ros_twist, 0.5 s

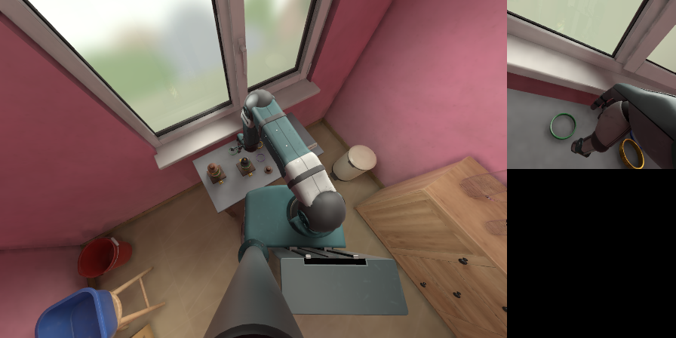R 529 276 65, -3 28 -96, 99 12 0, 47, tips 15 4 125, 15 89 126, 6 44 74. Camera -4 174 1023, 36 0 -93, 1 -100 0

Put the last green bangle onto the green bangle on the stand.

twist: {linear: {x: 0.000, y: 0.001, z: -0.012}, angular: {x: -0.01, y: 0.01, z: 0.00}}
gripper: {position: 0.047}
thumb: {thumb_x: 0.000, thumb_y: 0.000, thumb_z: 0.000}
index: {index_x: 0.000, index_y: 0.000, index_z: 0.000}
middle: {middle_x: 0.000, middle_y: 0.000, middle_z: 0.000}
